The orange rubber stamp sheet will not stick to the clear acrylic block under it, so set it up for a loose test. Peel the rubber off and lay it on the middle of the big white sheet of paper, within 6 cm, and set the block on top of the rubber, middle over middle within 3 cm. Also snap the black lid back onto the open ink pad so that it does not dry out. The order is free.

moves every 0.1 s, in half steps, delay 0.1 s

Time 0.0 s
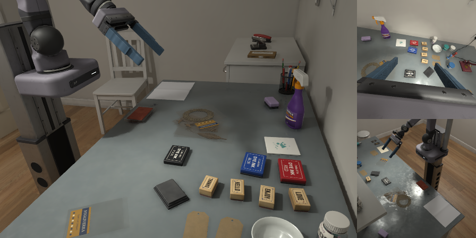C527 R476541439567569471465495406128e370457495

hold
R503514501496492506500
R507536501492480517500
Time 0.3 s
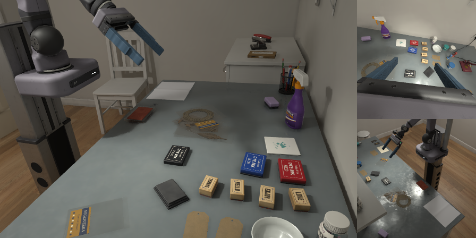C527 R476541439567569472466495406128e370457495

R512552501491472524500
R512554501492470526500
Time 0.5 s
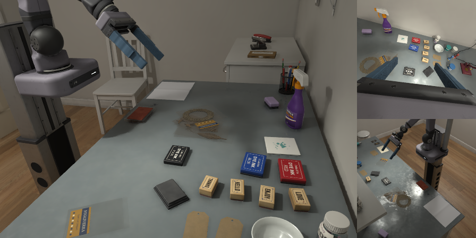C527 R477546439563573475475489404128e373457493

R510552502491470524500
R510550502489470525495
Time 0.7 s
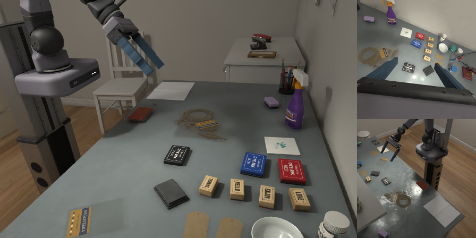C527 R478552439559578480488484402128e379457489

R510550502489470525500
R511550500489470525496
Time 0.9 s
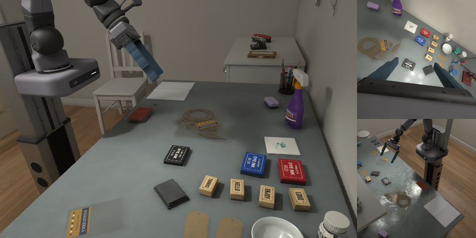C527 R479558439553583483501480402123e385457486

R509550500489472525500
R509550500488472523496
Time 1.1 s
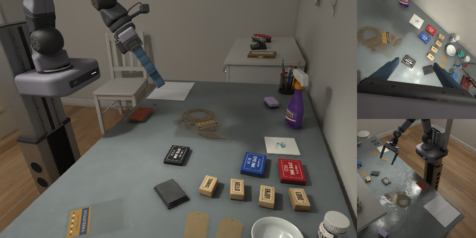C527 R480563439547587486514476404119e390458482

R509548500488470523500
R509548500489470525497
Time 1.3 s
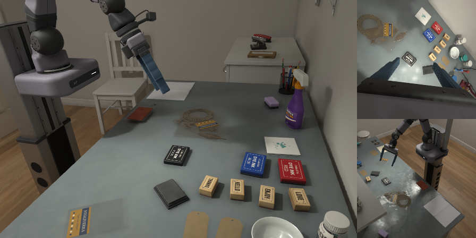C527 R481569439540590487527474407115e396460480

R511548500489472525500
R510548498488472523496
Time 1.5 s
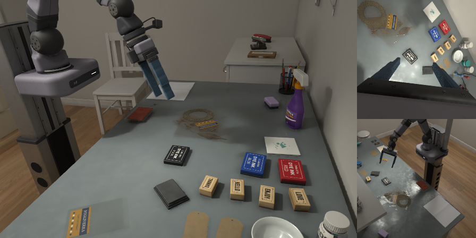C527 R482574439533594487540474412112e402462477

R508548499487472524500
R507548497487472524496
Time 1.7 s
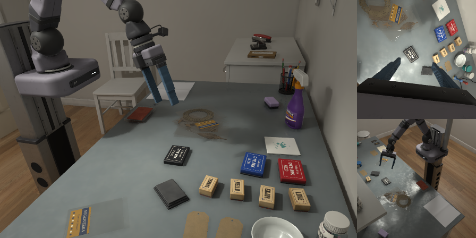C527 R483580439526596486552474419108e408465476

R510548498487472524500
R509550496487472524492
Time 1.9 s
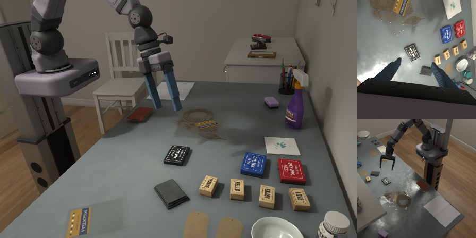C527 R484585439519597484563476426104e413468474

R509550496487472524500
R509550496487472524500
